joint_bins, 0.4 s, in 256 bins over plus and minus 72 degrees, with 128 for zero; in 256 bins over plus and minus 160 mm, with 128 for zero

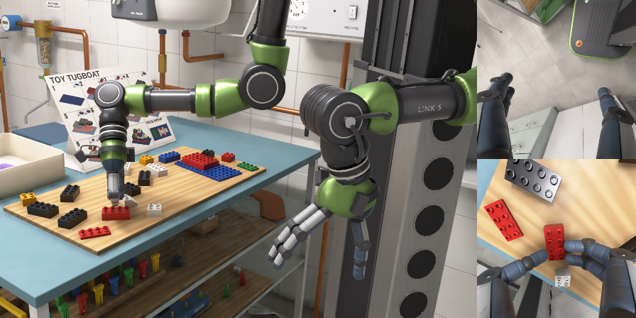R joints 18 -2 89 39 -96 77, 429 -265 49, 0 0 -100, -8 -100 0, 21, tips 0 -20 129, 12 19 130, -12 19 130. L joints 1 -50 136 0 -109 -1, 149 222 140, 28 0 -96, -96 0 -28, 126, tips 0 75 145, 12 -74 147, -12 -74 147. Torso joints 724. Base. Camera 470 819 529, -28 -90 -32, -96 28 5

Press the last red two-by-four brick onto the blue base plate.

128 129 124 128 131 126 27 128 131 128 128 124 128 128 124 128 128 128 128 128 128 128 255 128 128 128 128 128 128 128 128 128 128 128 128 128
